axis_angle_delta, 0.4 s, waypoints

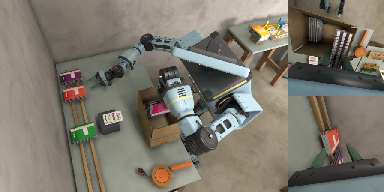R 721 -355 87, 96 4 -28, 28 2 96, 66. L 378 86 314, 0 4 -100, 1 100 4, 32. Base. Camera 708 652 1211, -22 -57 -79, -95 32 3

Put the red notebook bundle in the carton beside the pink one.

right position: 2.6 0.3 -3.7; rotation: 0.02 0.25 -0.97 1.4
left position: -0.3 0.0 -6.1; rotation: 0.99 -0.16 0.01 1.3; gripper: 0.0
base: 0.0 0.0 0.0
